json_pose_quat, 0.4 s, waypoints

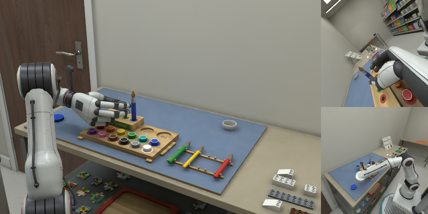R 576 57 124, 66 -72 -23, -73 -68 2, 27, tips 21 43 176, 34 90 178, 9 90 178, -14 57 94, -30 55 85. Base. Camera -509 -580 677, 84 37 -41, 41 -91 1
{"arm": {"position": [0.576, 0.057, 0.124], "rotation": [0.257, 0.721, -0.307, 0.566], "gripper": 0.027, "thumb": [0.021, 0.043, 0.176], "index": [0.034, 0.090, 0.178], "middle": [0.009, 0.090, 0.178], "ring": [-0.014, 0.057, 0.094], "little": [-0.030, 0.055, 0.085]}, "base": [0.000, 0.000, 0.000]}

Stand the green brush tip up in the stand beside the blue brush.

{"arm": {"position": [0.554, 0.055, 0.138], "rotation": [0.246, 0.750, -0.299, 0.536], "gripper": 0.026, "thumb": [0.021, 0.044, 0.176], "index": [0.033, 0.090, 0.178], "little": [-0.029, 0.055, 0.085]}}
